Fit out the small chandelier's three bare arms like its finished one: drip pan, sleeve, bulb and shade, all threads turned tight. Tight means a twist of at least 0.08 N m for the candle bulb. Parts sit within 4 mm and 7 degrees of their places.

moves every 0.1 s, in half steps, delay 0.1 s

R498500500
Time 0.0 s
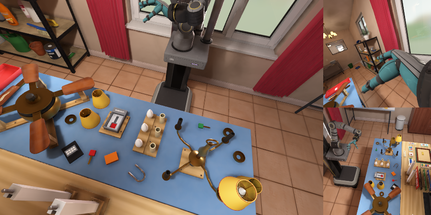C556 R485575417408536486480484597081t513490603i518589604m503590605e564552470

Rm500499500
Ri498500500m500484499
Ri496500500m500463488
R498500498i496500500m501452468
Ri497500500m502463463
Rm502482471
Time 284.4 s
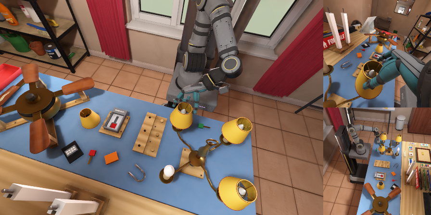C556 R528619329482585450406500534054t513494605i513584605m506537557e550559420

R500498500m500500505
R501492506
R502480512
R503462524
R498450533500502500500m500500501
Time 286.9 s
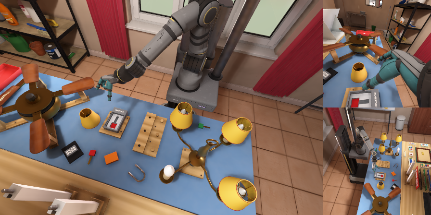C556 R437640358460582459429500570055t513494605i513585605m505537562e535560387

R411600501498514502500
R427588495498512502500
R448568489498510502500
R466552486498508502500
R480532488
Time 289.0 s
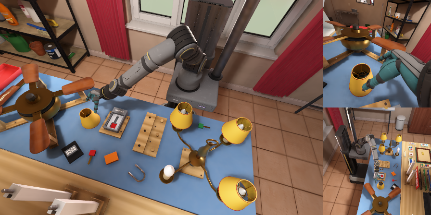C556 R419660355455581462435500576055t513494605i513585605m505537562e520576367

R464538468
R470536472
R479528480
R486520488
hold
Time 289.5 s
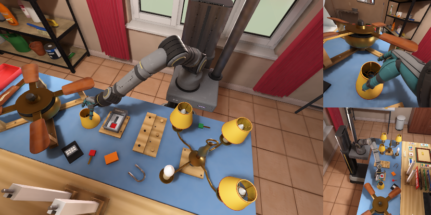C556 R413667350455581462435500576055t513494605i513585605m505537562e514583364

hold
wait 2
Rt500505500i500495500
Rt500511500i500489500
Rt500511500i500489500
Rt500510500i500489500
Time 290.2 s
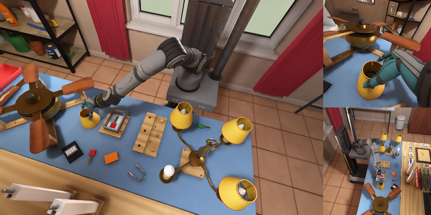C556 R413667349455581462435500576042t513502605i513576605m505537562e513584364

Rt499500500i499500500
Rt500503500i500496500m500500499
Rt500508500i500492500m500500497
Rt501510500i501490500
R500494500t501511500i501489500m500500497
R500482500m500500497
R502464498500498500500
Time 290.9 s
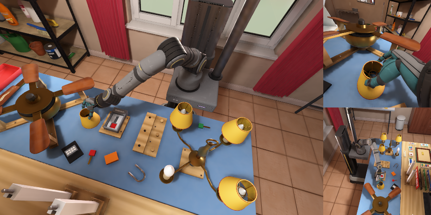C556 R413667349455581462435500576039t513504605i513574605m506537559e513583364

R507446495500494500500m500500497
R517428488500490500500
R529412478500486500500
R543400470500484500500t500510500m500500498
R555390461500480500500
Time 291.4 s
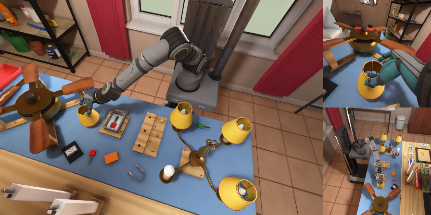C556 R416654347457581459431500573039t513504605i513574605m506537556e518574372

R565386453500478500500
R570386449500478500500m500501498
R574390446500478500500
R579396441500478500500
R585404439500478498500
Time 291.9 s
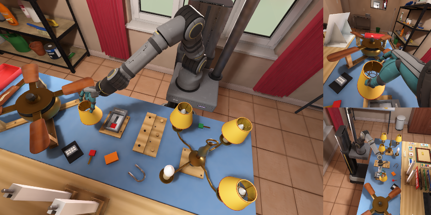C556 R429632337463581454422500562040t513504605i513574605m506538553e530563384

R588410434500480498500
R592416432500480498500
R596422429500478500500
R599430427500478500500
R603436424500478500500
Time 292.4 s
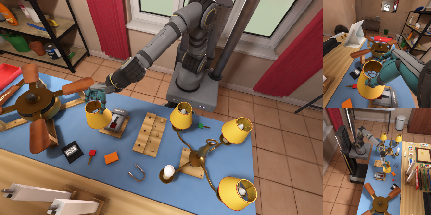C556 R447615324471581449413500550040t513504605i513574605m506538553e539559392

R605442422500478500500
R607446420500478500500
R607450420500478500500
R609454419500480500500
R609456419500480498500
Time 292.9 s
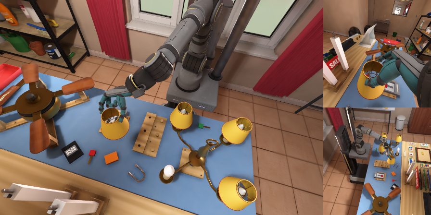C556 R469603308478581445407500536040t513504605i513574605m506538553e543558394

R611460419500478498500
R610464417500478500500
R610468417500478500500
R612472417500478500500
R612476417500478500500
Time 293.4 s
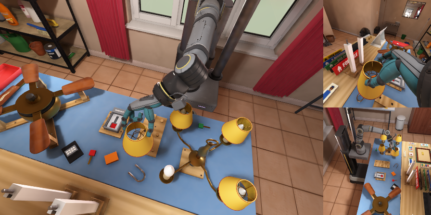C556 R491596291487581442403500522040t513504605i513574605m506538553e544559389

R605486422500480500500
R592500430500482500500
R570514447500486498500
R546524464500488498500
R524524481
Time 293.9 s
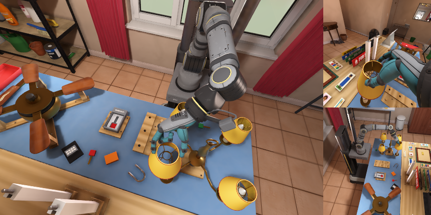C556 R510595277494581442401500510040t513504605i513574605m506538553e545561382

R511520493
R504512498
R500506500
hold
hold
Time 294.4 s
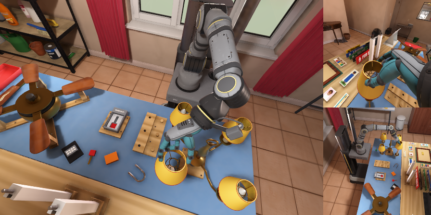C556 R513598275496581441400500508040t513504605i513574605m506538553e545561381

hold
hold
hold
R496500501
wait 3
Rt502510500i500489500
hold
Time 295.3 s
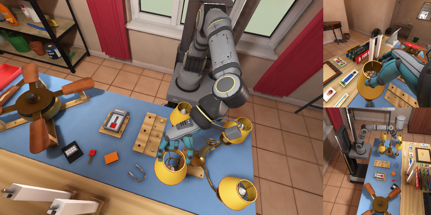C556 R512598275496581441400500508040t513504605i513574605m506538553e545561381

hold
R500510500
R500524500
R500542500
R500556500t499511500
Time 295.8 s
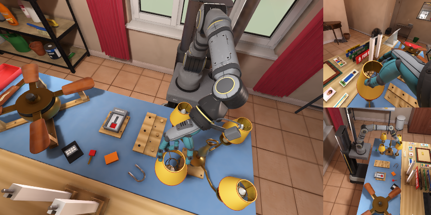C556 R513600275496581441400500508040t514504605i512574605m506538553e545561381

R498568500500500502500
R498574500
R498568500
R498558500
R500544500
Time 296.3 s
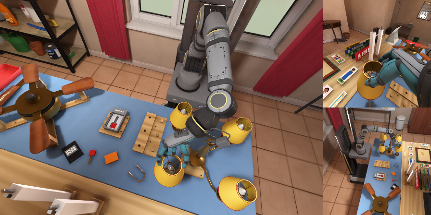C556 R512615275495581441400499508040t513504605i512574605m506538553e544562379

R500534500
R500524500
R498516500
hold
hold
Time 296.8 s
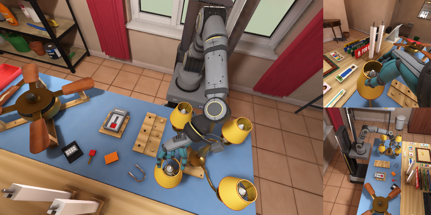C556 R513619275495581441400499508040t513504605i512574605m506538553e544562378

hold
Rt500508500i501492500
Rt500503500i500497500
Rt500499500i500501500
Rt500499500i500502500
Rt500498500i500502500
Rt500498500i500502500
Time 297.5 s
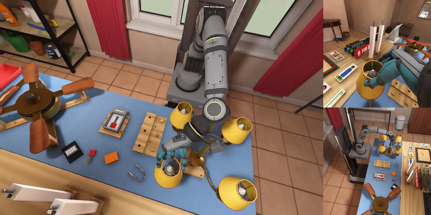C556 R513620275495581441400500508044t514501604i513576605m506538553e544562378

Rt499495500i499506500m500500501
Rt499493500i500508500m500499505
Rt499495500m500498506
Rm500499506
Rm500500505
R499492506
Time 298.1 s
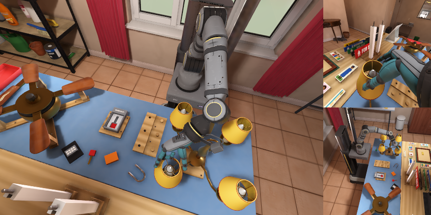C556 R513620275495581441400499508054t513494605i513584605m506536559e544562378

R500482512
R501468524m500500501
R502456534
R506446550
R510438565
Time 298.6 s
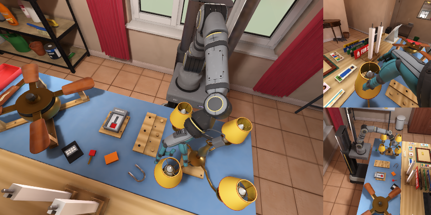C556 R513615279495581441400499508054t513494605i513584605m506536562e545560384

R517436583
R523438596
R528444603
R530448607
R532452609e515508615
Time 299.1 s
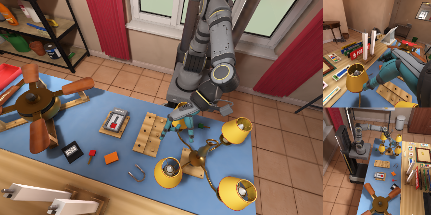C556 R517603296495581441400499508054t513494605i513584605m506536562e550557404

R532454609
R529460597
R525468582
R518478560
R514484543
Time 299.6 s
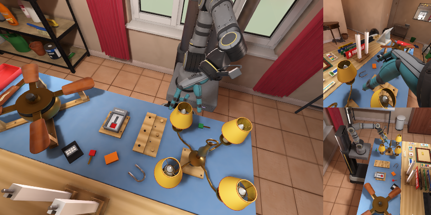C556 R524594316495580441400499508054t513494605i513584605m506536562e552561423

R507490525
R504492516
hold
hold
hold
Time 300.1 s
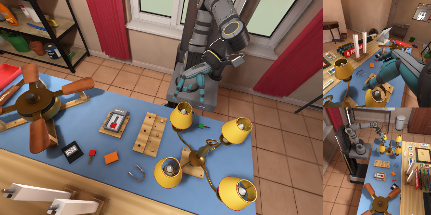C556 R525592321495581441400499508054t513494605i513584605m506536562e552562427

R498500498
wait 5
R498500496
hold
hold
hold
hold
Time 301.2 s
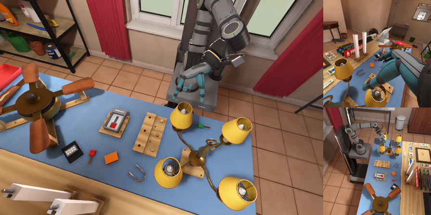C556 R525592321495581441400499508054t513494605i513584605m506536562e552562427

hold
hold
hold
hold
hold
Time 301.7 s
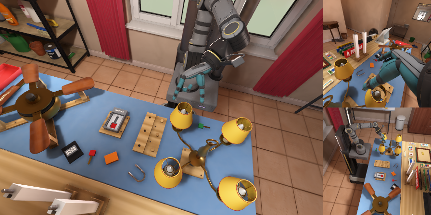C556 R525592321495581441400499508054t513494605i513584605m506536562e552562427

hold
hold
hold
hold
hold
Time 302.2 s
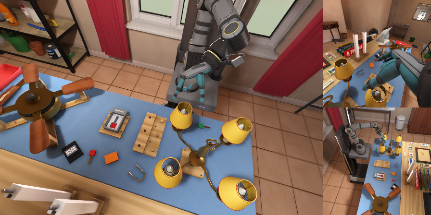C556 R525592321495581441400499508054t513494605i513584605m506536562e552562427

done
